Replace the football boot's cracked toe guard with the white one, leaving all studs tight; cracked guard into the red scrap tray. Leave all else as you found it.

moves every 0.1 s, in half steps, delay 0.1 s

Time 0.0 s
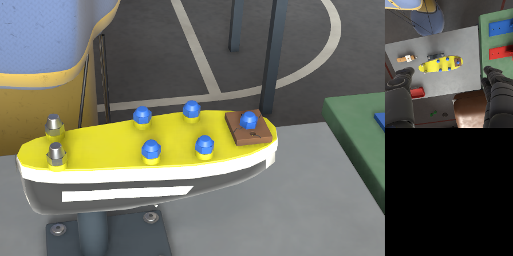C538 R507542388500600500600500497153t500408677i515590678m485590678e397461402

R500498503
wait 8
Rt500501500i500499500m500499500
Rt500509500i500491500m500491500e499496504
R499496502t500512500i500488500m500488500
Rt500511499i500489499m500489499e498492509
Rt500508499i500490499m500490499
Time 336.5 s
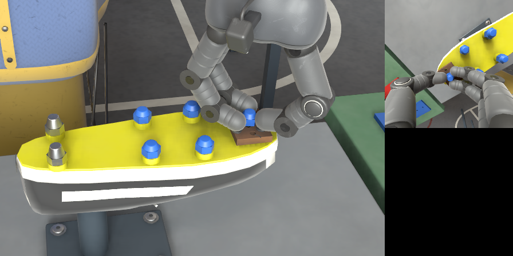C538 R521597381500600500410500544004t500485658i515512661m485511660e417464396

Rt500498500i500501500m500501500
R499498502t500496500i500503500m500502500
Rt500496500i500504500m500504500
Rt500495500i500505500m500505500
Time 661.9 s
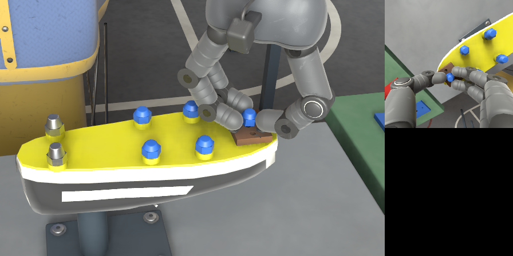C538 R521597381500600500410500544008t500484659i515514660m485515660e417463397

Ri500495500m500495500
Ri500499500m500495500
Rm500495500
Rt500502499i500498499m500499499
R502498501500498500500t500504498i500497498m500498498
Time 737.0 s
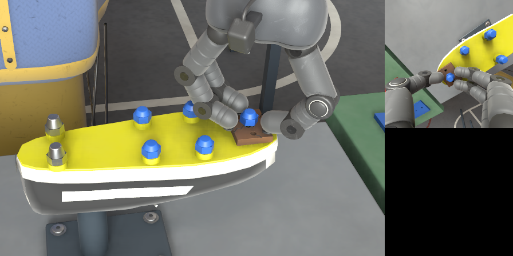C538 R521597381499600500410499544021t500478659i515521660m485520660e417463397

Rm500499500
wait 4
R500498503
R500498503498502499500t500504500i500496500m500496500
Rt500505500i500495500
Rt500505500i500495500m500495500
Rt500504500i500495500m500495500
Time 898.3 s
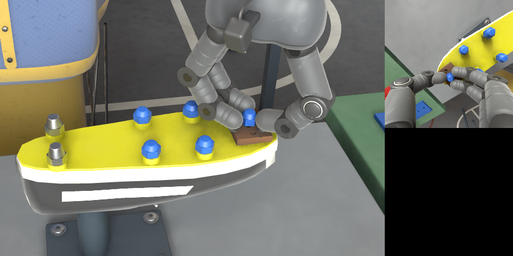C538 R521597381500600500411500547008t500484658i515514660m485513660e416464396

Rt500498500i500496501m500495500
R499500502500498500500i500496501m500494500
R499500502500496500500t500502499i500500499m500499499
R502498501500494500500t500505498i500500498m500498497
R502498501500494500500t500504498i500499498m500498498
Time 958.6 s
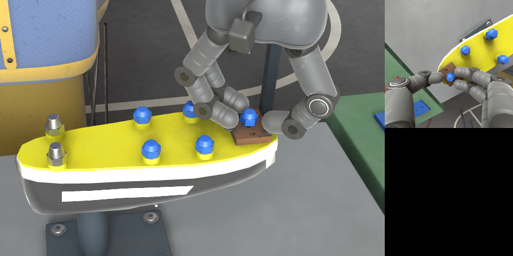C538 R521597381500600500410500543021t500478659i515521660m485521660e417463397

Ri500495500
Rt500505500m500495500
Rt500504500i500495500m500495500
Rt500503500i500495500m500495500
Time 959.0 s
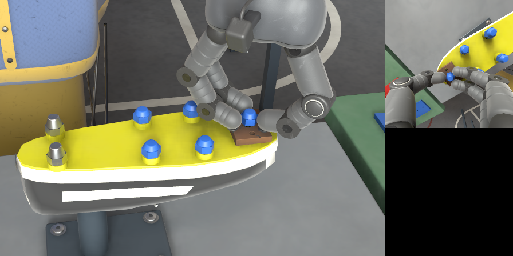C538 R521597381500600500410500545011t500483659i515516660m485516660e416463397

Rt500503500i500495500m500495500
R499498502t500498500i500501500m500494500
Ri500501500m500494500
Rt500502499i500498499m500499499
Rt500504498i500496499m500499498
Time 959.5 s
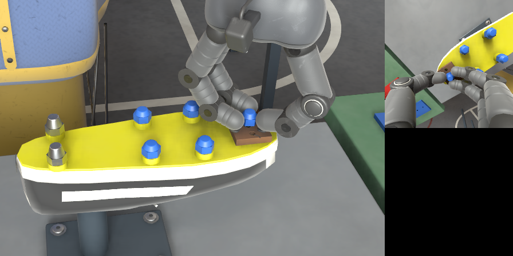C538 R521597381500600500410500545007t500483659i515514660m485510661e416463396

R502498501500498500500i500497499m500500498
Rm500498498
R499498502499496502500t500503499i500498499
Rt500501499i500499499m500499499
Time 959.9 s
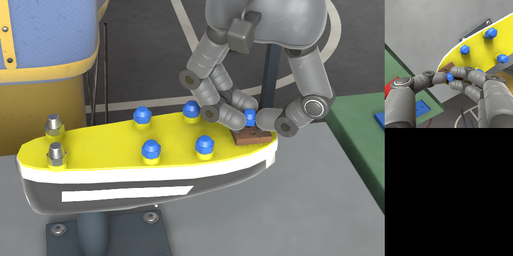C538 R521597381500600500410500544004t500485658i515512660m485511660e417463397

Rt500499500i500500501m500500501
Rt500498500i500502500m500502500
Rt500497500i500503500m500503500
Rt500496500i500504500m500505500
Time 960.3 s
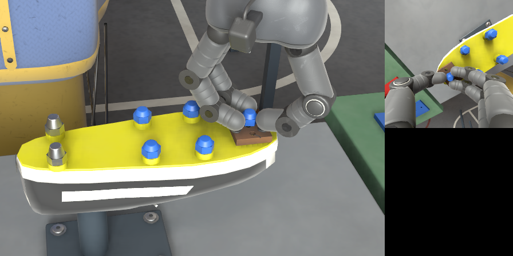C538 R521597381500600500409500543007t500483659i515513660m485512660e417463397

Rt500494500i500507500m500509500
Rt500497500m500509500
Rm500505500
hold
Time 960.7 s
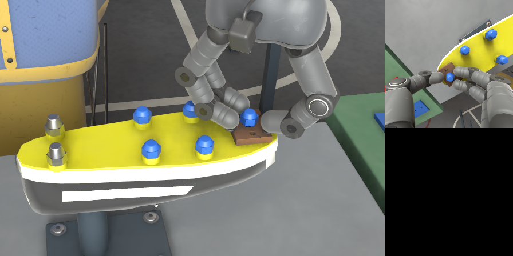C538 R521597381500600500409500543020t500478659i515520660m485521660e417463397

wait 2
R500496503500502500500
R500496503500504500500t500506500i500496500m500496500
R500498503500504500500i500495500m500495500
Rt500506500i500495500m500495500
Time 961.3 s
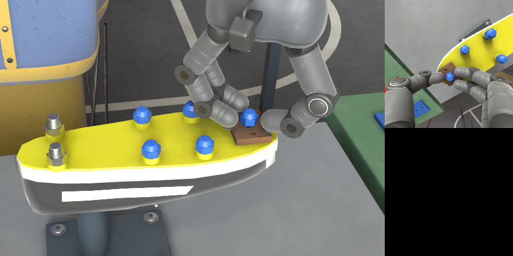C538 R521597381500600500410500544018t500480659i515520660m485520660e417463397

R499498502i500495500m500495500
Rt500498500i500495500m500495500
Ri500495500m500495500
Ri500495500m500495500
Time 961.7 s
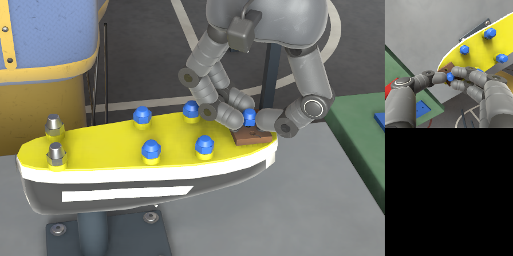C538 R521597381500600500411500545008t500484659i515514660m485514660e417463397

Ri500501500m500495500
R502498501t500501499i500499499m500499499
R502498501500498500500t500503498i500498498m500499498
R502498501500496500500t500505498i500496498m500497497
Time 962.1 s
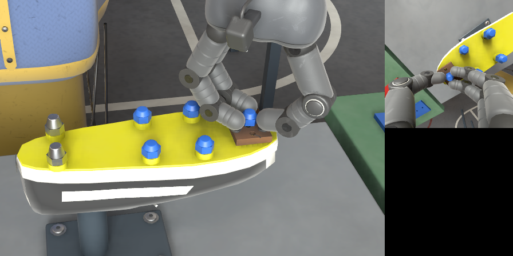C538 R521597381500600500410500544006t500483658i515512660m485511660e417463397

Rm500497498
R500498503500498500500t500501500i500499499m500500499
Rt500496501i500505500m500505500
Rt500494501i500509500m500509500
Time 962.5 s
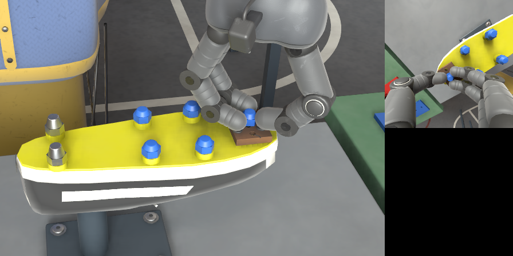C538 R521597381500600500409500542005t500484658i515511660m485511660e417463397

Rt500494501i500509500m500509500
hold
hold
hold
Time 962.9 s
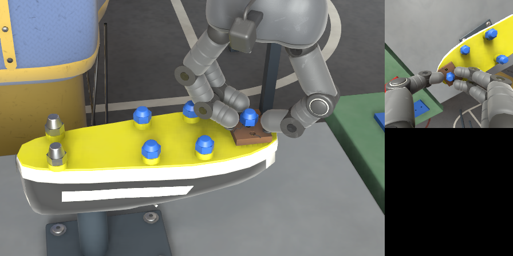C538 R521597381500600500409500542021t500478659i515521660m485521660e417463397

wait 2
R500498500500502500500
R498498499500506500500t500505500i500496500m500496500
Rt500506500i500495500
Rm500495500
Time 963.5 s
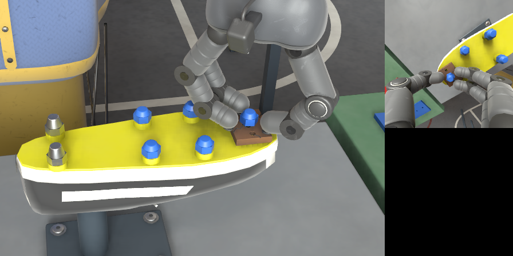C538 R521597380500600500411500545017t500480659i515519660m485519660e417463397

Rt500504500i500495500m500495500
Rt500503500i500495500m500495500
Rt500503500i500495500m500495500
Rt500498499i500495500m500495500
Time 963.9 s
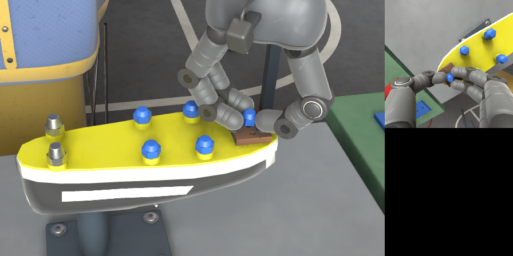C538 R521597380500600500411500545007t500484659i515513660m485514660e417464397

Ri500495500m500495500
Ri500499500m500494499
R500498503498498499500t500501500m500499499
R502498501498496499500t500503499i500499499m500498498
R502498501500496500500t500504499i500498499m500498498
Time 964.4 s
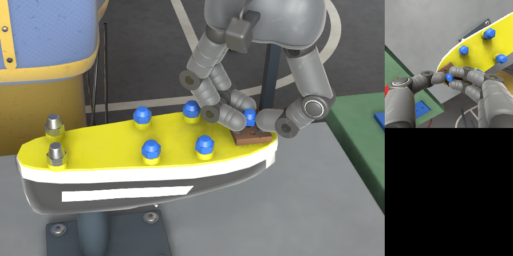C538 R520597381500600500410500544006t500482658i515510660m485511661e417463397

Rt500501499i500501499m500500499
Rt500497500i500506500m500505500
Rt500494500i500510500m500508499
Ri500509501m500508500
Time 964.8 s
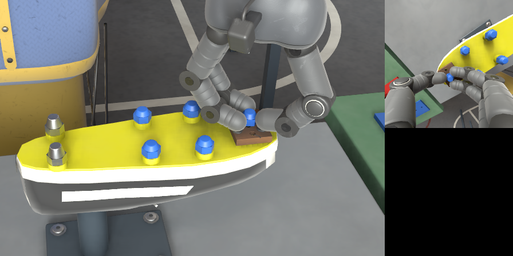C538 R521597381500600500410500543009t500483658i515513660m485514660e417463397

hold
Ri500502500
hold
hold
hold
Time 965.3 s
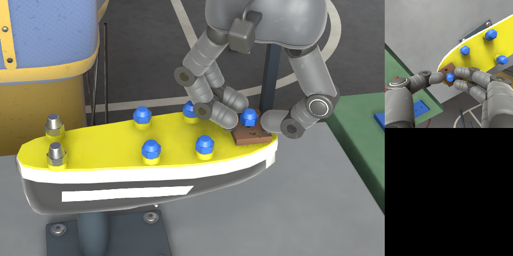C538 R521597380500600500410500543020t500478658i515520660m485521660e417463397

R499498502500502500500
R499498502500504500500t500505501i500496500m500496500
Ri500495500m500495500
Rt500505500i500495500m500495500
Rt500504500i500495500m500495500
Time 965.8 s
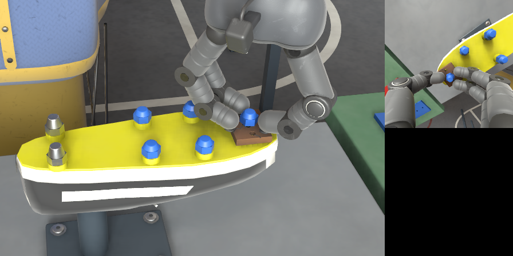C538 R520597380500600500410500544014t500482659i515518660m485518660e417463397

Rt500503500i500495500m500495500
Rt500498500i500495500m500495500
R500498503i500495500m500495500
Ri500495500m500494500
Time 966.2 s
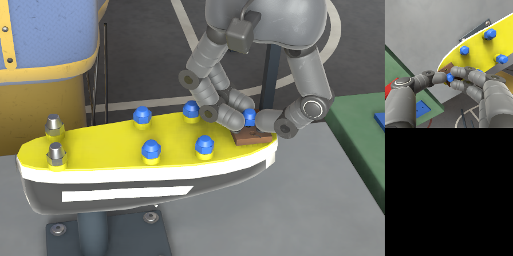C538 R521597380500600500410500544007t500484659i515512660m485514661e417463397

Ri500500499m500494499
R502498501500498500500t500503499i500499499m500498498
R502498501t500505498i500498498m500498497
R502498501500496500500i500497498
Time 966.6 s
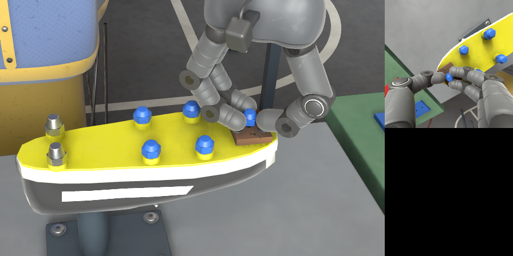C538 R520597381500600500410500544006t500482659i515510660m485511661e417463397

Rt500502499i500500499m500500499
Rt500497500i500506500m500505500
Rt500494500i500510500m500508500
Rt500494501i500510501m500508500
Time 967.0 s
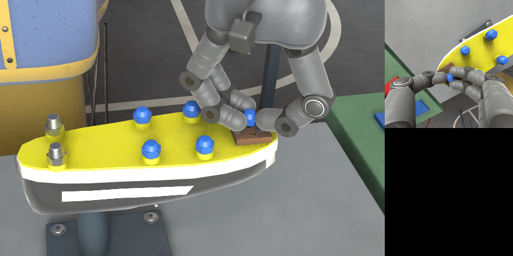C538 R521597381500600500409500542006t500484658i515512660m485513660e417463397

Rm500506500
Ri500502500m500503500
Rm500501500
hold
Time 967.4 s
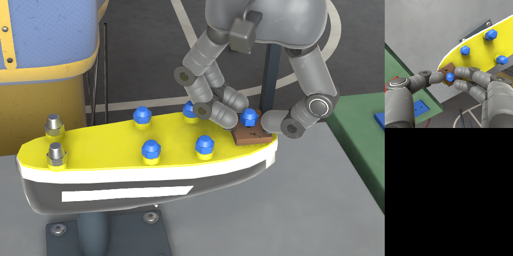C538 R521597381500600500409500542021t500478659i515521660m485521660e417463397

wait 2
R499498502500504500500
R499498502500506500500t500505500i500496500m500496500
Rt500506500i500495500m500495500
R500498503500502500500i500495500m500495500
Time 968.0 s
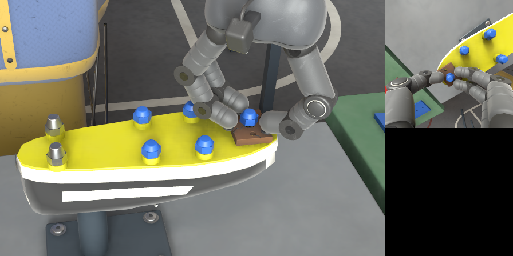C538 R520597380500600500411500545017t500480659i515519660m485519660e417464396

Rt500504500i500495500m500495500
Rt500503500i500495500m500495500
Rt500499499i500495500m500495500
Rt500498499i500495500m500495500
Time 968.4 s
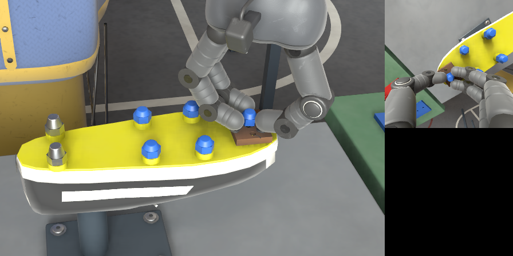C538 R521597381500600500411500545007t500484659i515513660m485514661e417464396

Ri500499500m500494500
R499498502498498499500t500501499m500499499
Rt500503499i500499499m500498498
R502498501500496500500t500505498i500497498m500497497
Rm500497498
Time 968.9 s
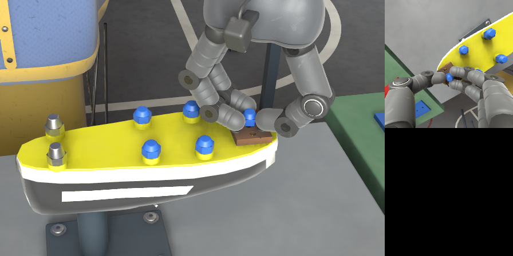C538 R520597381500600500410501544005t500483658i515511660m485511660e416463396

R500498500500498500500t500501499i500500499m500500499
Rt500497500i500506500m500505499
Rt500494501i500509501m500509500
Rt500494501i500509501m500509500
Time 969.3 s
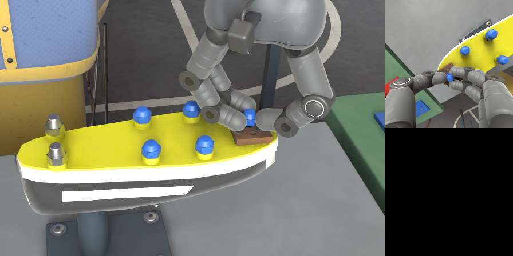C538 R521597381500600500410500543006t500484658i515512660m485512660e416463396

Rm500507500
Rm500503500
R499498504m500501500
Rm500499501
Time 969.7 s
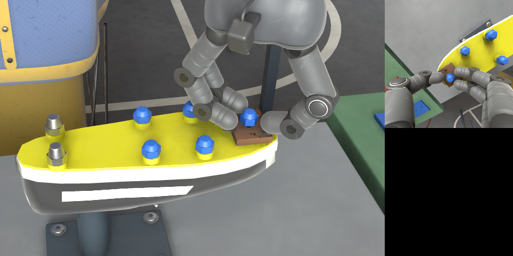C538 R520597380500600500410500543021t500478659i515520661m485521660e416463396

hold
Rm500499500
hold
R500498503500502500500
R502496504500504500500t500504500i500495500m500495500
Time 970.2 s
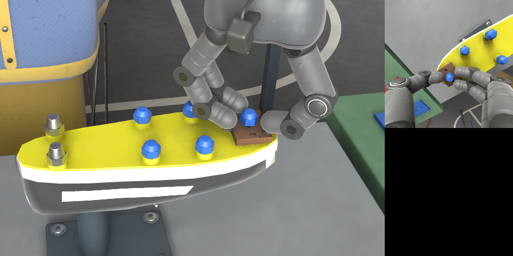C538 R520597381500600500410500543021t500478659i515521661m485520660e416463396

Rt500505500
R500498503t500505500i500494500m500495500
Rt500504500i500494500m500495500
Rt500503500i500494500m500495500
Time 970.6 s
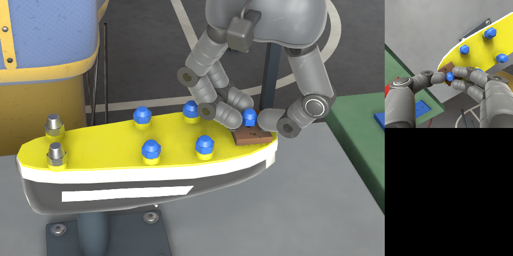C538 R521597381500600500410500545011t500483659i515515661m485515660e416464396

Rt500503500i500494500m500495500
Rt500499500i500500499m500495500
Rt500500499i500498499m500498500
Rt500502498i500497498m500499499
R500498503500498500500t500504498i500495498m500498498
Ri500496498
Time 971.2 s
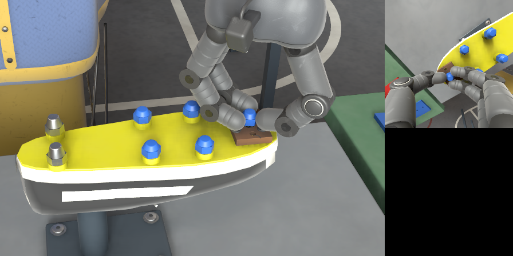C538 R521597381500600500410500544005t500484659i515512661m485511661e416464396

R500498503500496500500t500502499i500497499m500499499
Rt500501500i500499500m500499500
Rt500499500i500501500m500501500
Rt500497500i500503500m500503500
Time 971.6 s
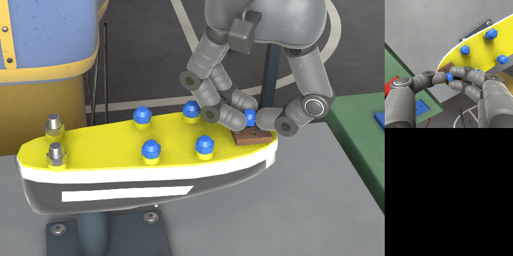C538 R521597381500600500409500542005t500484659i515512661m485511660e416463396

Rt500496500i500504500m500504500
R499498502t500495500i500505500m500505500
Rt500496500i500508499m500508500
hold
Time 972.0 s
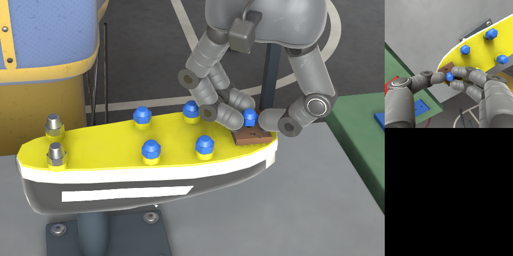C538 R521597381500600500409500542012t500480659i515515661m485514660e416463396

Ri500504500
Ri500501500
hold
hold
R502498501499502502500
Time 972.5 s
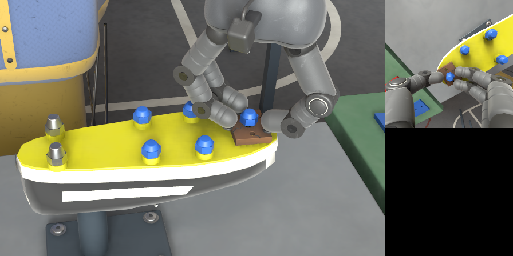C538 R521597381500600500409500542021t500478659i515521660m485521660e416463396

R500498500499504502500t500505500i500496500m500496500
R500498500500504500500t500506500i500495500m500495500
Ri500495500m500495500
Rt500503500i500495500m500495500
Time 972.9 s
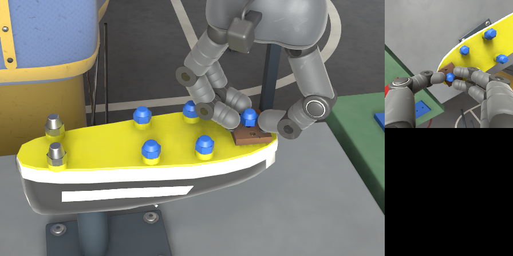C538 R521597380500600500410500545012t500483659i515517660m485517660e417464396

Rt500503500i500495500m500495500
Rt500503500i500495500m500495500
R500498503t500499500i500495500m500494500
Ri500495500m500494499
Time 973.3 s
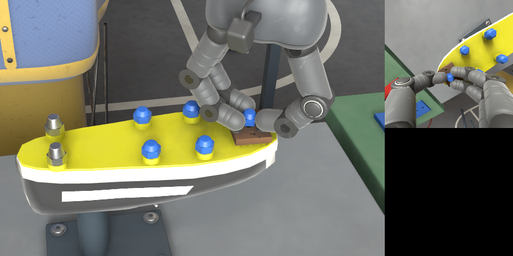C538 R521597381500600500410500544005t500484659i515511661m485512661e417464396

Rt500500499i500499500m500498499
R500498503500498500500t500503498i500499499m500499498
R502498501500496500500t500505498i500498498m500498498
Rm500497498
Rt500501500i500499500m500499500
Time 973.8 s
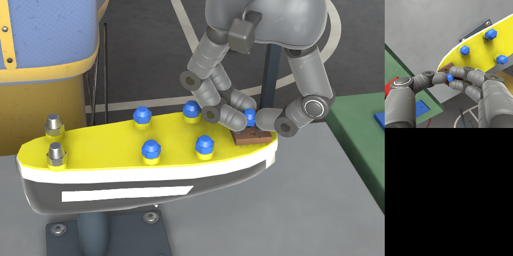C538 R521597381500600500410500543004t500485658i515511660m485512661e417464396

Rt500497501i500501501m500500501
Rt500496500i500502500m500502500
Rt500495500i500504500m500503500
Rt500495500i500505500m500505500
Rt500495500i500510500m500509499
Rt500498500i500507500m500508499
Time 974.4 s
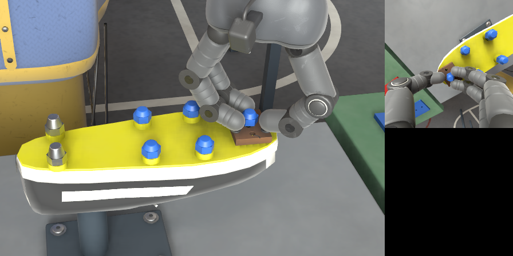C538 R521597381500600500410500543013t500480659i515514661m485515661e417464396

Rm500504499
Ri500501500
Rm500499500
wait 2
R498500503500502500500t500504500i500495499m500496500
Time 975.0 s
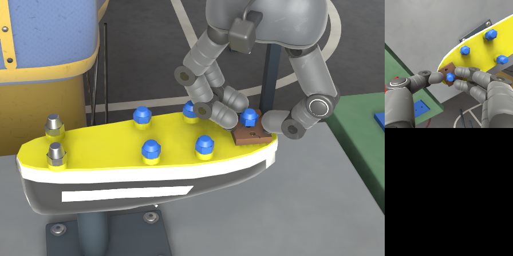C538 R521597380500600500410500543021t500478659i515521661m485521660e417464396

Rt500505500i500494499m500495500
Rm500495500
Rt500503500i500495500m500495500
Rt500503500i500495500m500495500
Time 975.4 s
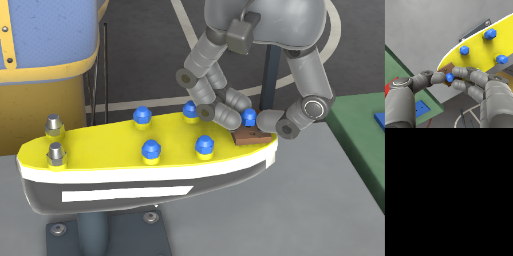C538 R520597381500600500410500544011t500482659i515516660m485516660e417464396

Rt500503500i500495500m500495500
R500498503t500499500i500495500m500495500
Ri500495500m500495500
Rt500500499i500500499m500499500
Rt500503499i500500499m500499499
